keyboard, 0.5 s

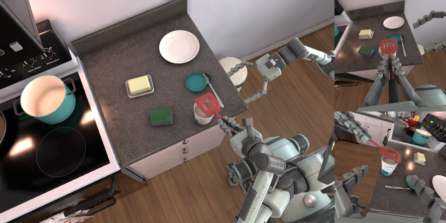R 204 844 421, -80 47 -36, -41 0 91, 116. L 144 814 276, -33 63 70, 88 -5 47, 8. Camera 1007, -7 93 37, 100 7 0

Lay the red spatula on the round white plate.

R> a8 f16 w2 i14 q13 x47 L> a53 r21 w68 i3 e4 j1 x7
